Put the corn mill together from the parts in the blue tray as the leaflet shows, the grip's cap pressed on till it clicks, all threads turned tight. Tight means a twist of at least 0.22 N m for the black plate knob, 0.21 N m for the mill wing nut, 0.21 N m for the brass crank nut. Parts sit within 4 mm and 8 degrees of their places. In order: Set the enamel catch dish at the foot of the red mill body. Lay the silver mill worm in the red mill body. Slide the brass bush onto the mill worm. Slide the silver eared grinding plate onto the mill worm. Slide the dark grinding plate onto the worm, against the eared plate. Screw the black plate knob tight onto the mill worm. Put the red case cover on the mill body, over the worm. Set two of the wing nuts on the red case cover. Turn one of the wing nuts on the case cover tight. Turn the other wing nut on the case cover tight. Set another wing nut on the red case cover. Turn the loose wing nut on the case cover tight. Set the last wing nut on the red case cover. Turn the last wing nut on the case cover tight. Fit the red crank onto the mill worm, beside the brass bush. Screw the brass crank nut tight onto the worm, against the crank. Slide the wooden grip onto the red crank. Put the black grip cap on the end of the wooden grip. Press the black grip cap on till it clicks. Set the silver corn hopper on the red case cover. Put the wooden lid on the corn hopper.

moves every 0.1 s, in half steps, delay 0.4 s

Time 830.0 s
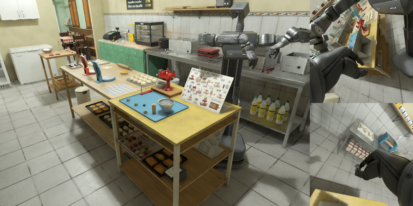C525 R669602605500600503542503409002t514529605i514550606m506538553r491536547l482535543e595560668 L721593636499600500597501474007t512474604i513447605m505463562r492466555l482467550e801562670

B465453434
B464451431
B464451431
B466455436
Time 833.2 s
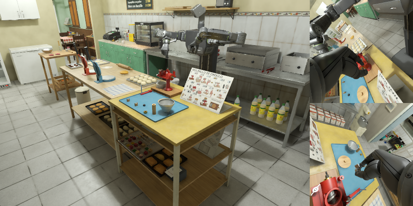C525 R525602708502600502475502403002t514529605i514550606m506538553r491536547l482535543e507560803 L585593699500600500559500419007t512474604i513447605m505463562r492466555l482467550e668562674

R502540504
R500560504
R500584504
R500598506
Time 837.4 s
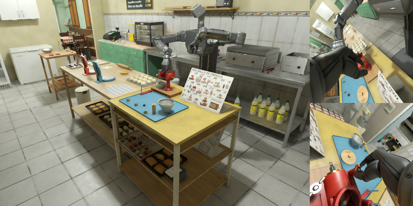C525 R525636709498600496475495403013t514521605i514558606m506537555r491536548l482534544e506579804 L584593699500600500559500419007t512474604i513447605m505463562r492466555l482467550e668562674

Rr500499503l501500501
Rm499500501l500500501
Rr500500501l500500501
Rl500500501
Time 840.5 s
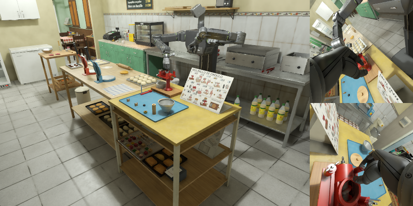C525 R528635714500600500504500400019t513515605i514557605m505536562r492534556l482533550e505576808 L584593699500600500559500419007t512474604i513447605m505463562r492466555l482467550e668562674

R457504528500486500500i496509500
R474504537500486500500i496504500
R496500540500484500500i497498500
R516498537500484502500i498495500
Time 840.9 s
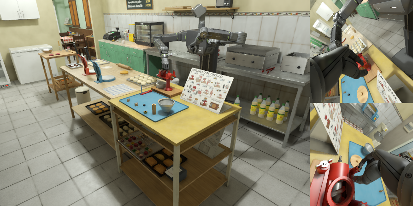C525 R523634712500600500516500401023t513515605i516565606m505536562r492534556l482533550e505577808 L585593699499600500559500419007t512474604i513447605m505463562r492466555l482467550e668562674

R529498525500484502500i500492500
R535498512500484500500i501491500
R534498496500482500500i501492500
R531500483500482498500i502493500
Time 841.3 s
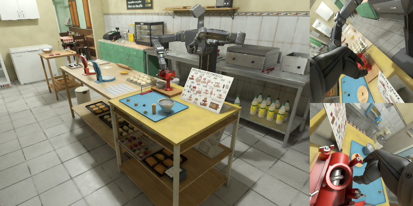C525 R519635717500600500523500403027t513515605i510572605m505536562r492534556l482533550e504578812 L583593699500600500559500419007t512474604i513447605m505463562r492466555l482467550e668562674

R523500473500482500500e510506458
R512502467500484500500e512510455
R498502464500482500500e512508459
R484502467500484500500i500504500e512514465
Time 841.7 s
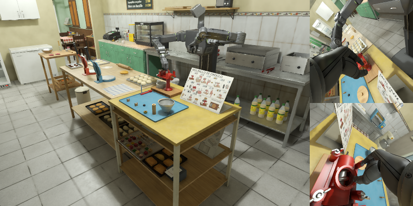C525 R525635718500600499533499406021t513515605i512562605m505536562r492534556l482533550e504578812 L584593699500600500559500419007t512474604i513447605m505463562r492466555l482467550e668562674

R469502477500484500500i500506500
R457502486500484500500i498510501
R448502497500486502500i498513502
R445504509500486502500i496510501
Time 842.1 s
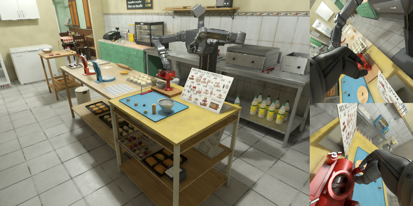C525 R526635713500600499541499409018t513515605i514556605m505536562r492534556l482533550e505579807 L584593699500600500559500419007t512474604i513447605m505463562r492466555l482467550e668562674

R463506524500486500500i497504500
R480500533500484500500i497497499
R502496538498484500500i497494500
R518496535500484502500i498493500
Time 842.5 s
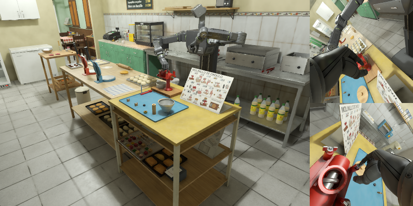C525 R521635712500600500550500414024t513515605i515568606m505536562r492534556l482533550e506582804 L585593699499600500559500419007t512474604i513447605m505463562r492466555l482467550e668562674

R529498525500484500500i500491500
R533500512500484500500i501492499
R534500496500484500500i501493499
R531502483500482500500
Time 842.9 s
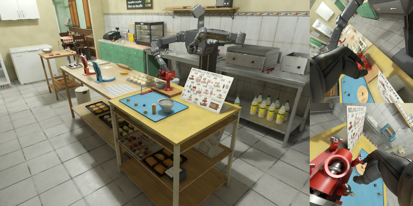C525 R518635716500600499558499418026t513515605i510571605m505536562r492534556l482533550e505583807 L584593699500600500559500419007t512474604i513447605m505463562r492466555l482467550e668562674

R523502471500482500500
R512502465500482500500
R498502464502484500500i500503501e523504447
R484502467500484500500i500506501e521498447
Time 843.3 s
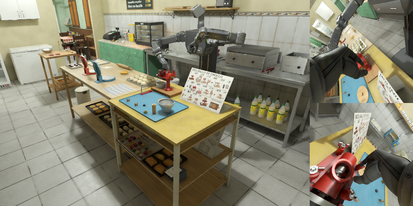C525 R522635717500600499565499424021t513515605i512561604m505536562r492534556l482533550e505584808 L584593699500600500559500419007t512474604i513447605m505463562r492466555l482467550e668562674

R467502472500484500500i498509502e520498451
R455502478498486502500i498512502e518504463
R449502486498486502500i495513502
R448506494498488502500i492512501
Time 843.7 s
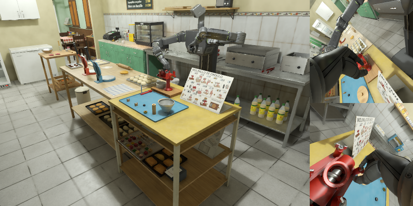C525 R524635713500600500573500431018t513515605i515554604m505536562r492534556l482533550e508585801 L584592700500600500559500419007t512474604i513447605m505463562r492466555l482467550e668562674

R458506502498488502500i489507500
R472508509498490502500i487500499
R489506516500490502500i486492498
R501500518500492502500i487485499
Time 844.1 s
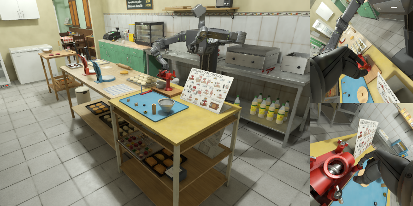C525 R520635713501600500580499440023t513515605i521566606m505536562r492534556l482533550e510585795 L585592701499600500559500419007t512474604i513447605m505463562r492466555l482467550e668562674

R501490514i491480499
R500480506t500504499i497497500
R511474489t500509500i502498501
R527476475t500510500
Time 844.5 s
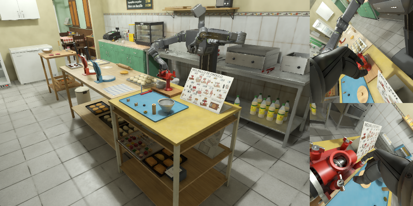C525 R518635715501600500586499449031t513515605i513581605m505536562r492534556l482533550e510586797 L585593699500600500559500419007t512474604i513447605m505463562r492466555l482467550e668562674

R542484464t500506500i502499500e516488465
R544492464t500500499i501492500r500500499
R533496476t500496500i501500500r500500499
Rt500502500i500497500r501500500
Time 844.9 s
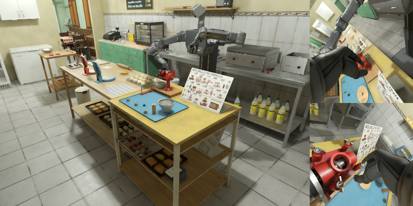C525 R519632714501600500586499449023t513522605i512578605m505536562r492534556l482533550e510585796 L584593699500600500559500419007t512474604i513447605m505463562r492466555l482467550e668562674

Rt500502500i500493500r500500501
Rt500503500i500489500
Rt500502500i500488500
Rt500502500i500488500
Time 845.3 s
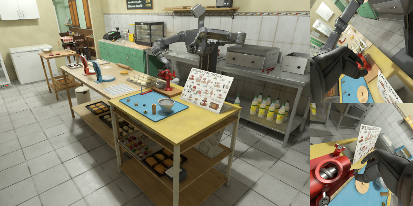C525 R525631709500600500586500448021t513522604i513575605m505536562r492534555l482533550e511584792 L584593699500600500559500419007t512474604i513447605m505463562r492466555l482467550e668562674

Ri500488500
Rt500503499i500495499r500500499
Rt500511497i501491497m501500498r500500498l500500499
R500498504500498500500t500498500i500498500m500501500r500500499l500500501
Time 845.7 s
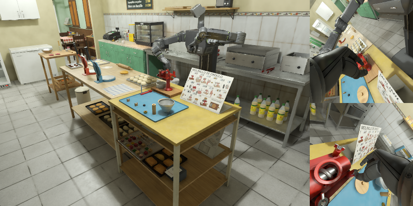C525 R525631709500600500585500448012t513525604i513563606m505536562r492534556l482533550e512584792 L584593699500600500559500419007t512474604i513447605m505463562r492466555l482467550e668562674

R500498504500494500500t500501500i500495500l500499500
R500498504500490500500t501504498i501492498m500500498r500500498l500500498
R502500502500482500500t500497501i500501500m500500501r500500501l500500501e511488477
R502500502500474500500t499496501i499503501l500500501
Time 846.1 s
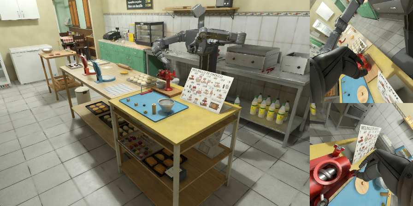C525 R525631709500600500586500448000t513532603i513552604m505536561r492534555l482533549e512584792 L584593699500600500559500419007t512474604i513447605m505463562r492466555l482467550e668562674

R502498502500464502500t499495502i499505502e522478459
R502498504500458502500e528478457
R502498502500456500500e537460448
R504502502500458500500e541446442
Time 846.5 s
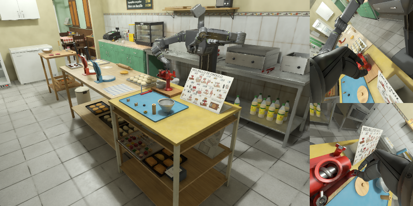C525 R525631709500600500589500454000t513530603i514549604m505536561r492534555l482533549e512583791 L584593699500600500559500419007t512474604i513447605m505463562r492466555l482467550e668562674

R504504502500464500500e547440440 Le496498500
R498504502498474502500e544448450
R494508502
R496512504
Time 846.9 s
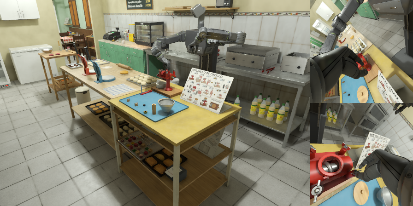C525 R526632708501600500598500479005t512527605i513552605m505537562r492534556l482533550e518577782 L584593699500600500559500419007t512474604i513447605m505463562r492466555l482467550e668562674

R498512506
hold
hold
hold
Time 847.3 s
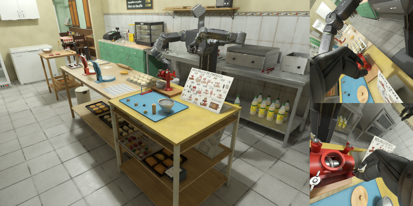C525 R525633708500600500600500491005t512527605i513552605m505537562r492534556l482533550e523570776 L584593699500600500559500419007t512474604i513447605m505463562r492466555l482467550e668561674

hold
hold
R502500504500522500500e481504519
R502500504500542500500
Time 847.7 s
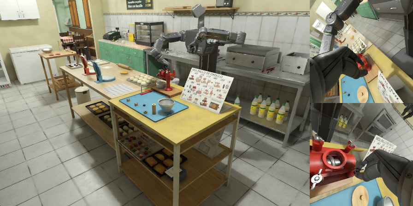C525 R525635708500600500600500491005t512527605i513552605m505537562r492534556l482533550e523571776 L584593699500600500559500419007t512474604i513447605m505463562r492466555l482467550e668561674

R502498504500558500500e453498560
R500496506498564500500e451500564
R500496506498566498500e455504566
R500496504498566498500
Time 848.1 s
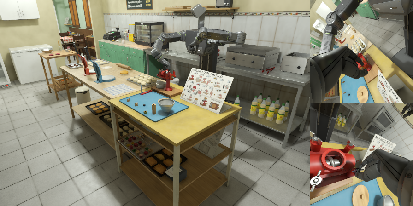C525 R525635708500600500599500485005t512527605i513552605m505537562r492534556l482533550e522571776 L584593699500600500559500419007t512474604i513447605m505463562r492466555l482467550e668561674

R500496502498566498500
R500496502498566500500
R500496502498566500500t501500500i500498500e484470535
R500498502498566500500
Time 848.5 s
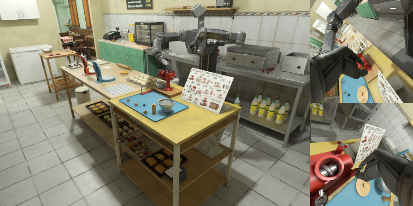C525 R525635709499600500587501451006t512527605i513553606m505537562r492534556l482533550e514570787 L584593699500600500559500419007t512474604i513447605m505463562r492466555l482467550e668562674

R500498502498566500500i500498499
R500498502498566500500e512440501
R502498502500566500500
R502496502500564498500i499499500e543414470
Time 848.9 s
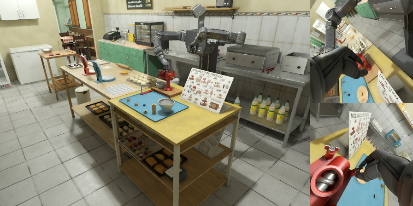C525 R525635708499600500562501422006t512526605i513553606m505537562r492534556l482533550e510566794 L584593699500600500559500419007t512474604i513447605m505463562r492466555l482467550e668561674

R502496504498556498500e556414459
R502496504498548500500i499500500e566420451
R500496506500542500500e562438455
R500498506502540500500e550458466
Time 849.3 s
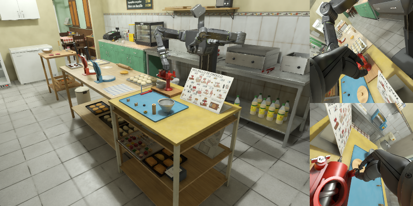C525 R525635708499600501524501403006t512526605i513551605m505537563r492534556l482533550e514552793 L584593699500600500559500419007t512474604i513447605m505463562r492466555l482467550e668561674

R502498506502544498500t501502500e515490489
R500498504500548500500
R500498502498556500500e459542522
R498498502496562502500e457554520
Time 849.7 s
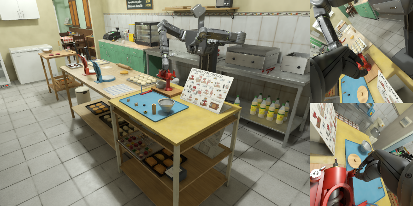C525 R525635708499600501498501400006t512526605i513552605m505537563r492534556l482533550e524540786 L584593699500600500559500419007t512474604i513447605m505463562r492466555l482467550e668561674

R500496502496566502500t502501499e463560512
R500498502498566502500e474558503
R500498502498566500500t502501499e482558493
R500498504500564500500e489556487
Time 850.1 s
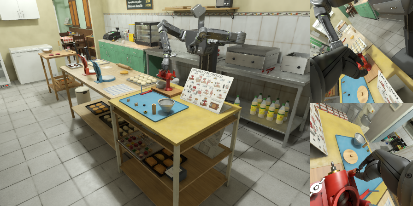C525 R525635708500600501469501405006t512526605i513552605m505537563r492534556l482533550e520544789 L584593699500600500559500419007t512474604i513447605m505463562r492466555l482467550e668561674

R500498504500548500500
R502498504500528500500t503503500
hold
hold
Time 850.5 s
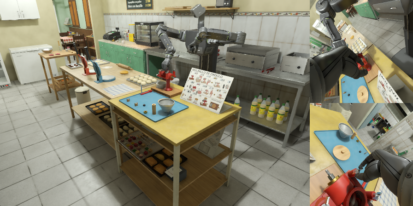C525 R525635708500600500439500420006t512525604i513552605m505537563r492534556l482533550e517551789 L584593699500600500559500419007t512474604i513447605m505463562r492466555l482467550e668561674

hold
hold
R500498502500516500500e498518496
R500498502500532500500
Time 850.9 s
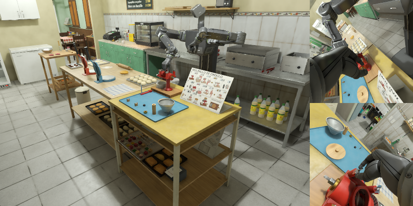C525 R525635708500600500427500432006t512526605i513552605m505537563r492534556l482533550e516556788 L584593699500600500559500419007t512474604i513447605m505463562r492466555l482467550e668561674

R500498502500542500500t503503499
R500498502500546500500i499500500
R502498502500546500500
R502498502500548500500e528498465
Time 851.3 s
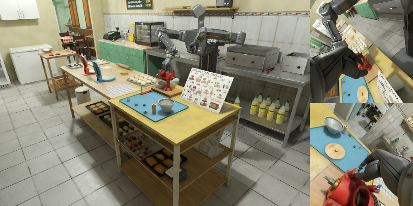C525 R525635708500600500424500435006t512526605i513552605m505537563r492534556l482533550e516557787 L584593699500600500559500419007t512474604i513447605m505463562r492466555l482467550e668561674

R502498502500548500500e536486460
R500498502500548502500t503504500e542480458
R500498502500548502500
R500498502500548502500
